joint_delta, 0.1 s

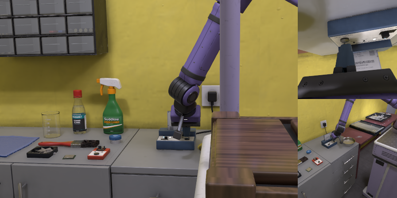R joints -28 60 24 102 -107 41 135, 759 361 64, 57 1 -82, -1 100 0, 0. Camera -555 252 413, 97 18 -18, 17 -98 -3

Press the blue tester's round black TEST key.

R500509500496493502506500
